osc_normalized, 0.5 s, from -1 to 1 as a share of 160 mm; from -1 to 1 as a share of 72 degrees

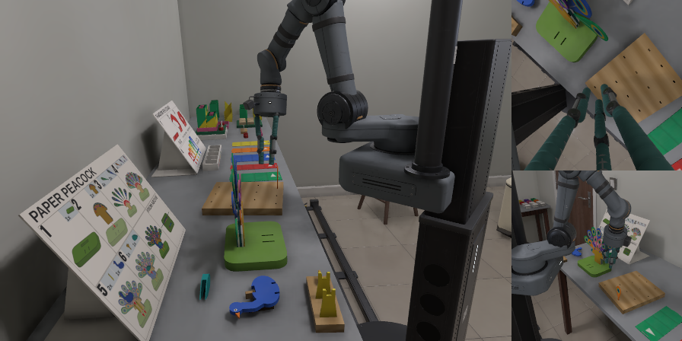R 393 162 163, -11 24 -96, 78 62 6, 26. Base. Camera -268 940 476, 64 -70 -32, -75 -66 -4

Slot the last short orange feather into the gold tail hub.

[0.247, -0.568, -0.146, -0.158, -0.074, -0.027, 0.59, 0.000, 0.000, 0.000]
